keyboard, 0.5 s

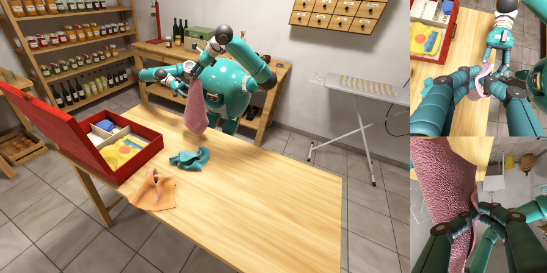R -37 502 962, 83 30 -48, 51 -1 86, 0, tips 0 -8 147, 12 7 147, -12 9 148. L -35 353 890, -49 82 28, 40 -8 92, 0, tips 0 5 145, 12 -3 146, -12 -5 147. Base. Camera 714, 3 63 78, 100 -5 0

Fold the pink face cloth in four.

R> a4 r1 j1 L> d2 f3 s2 i4 q8 l4
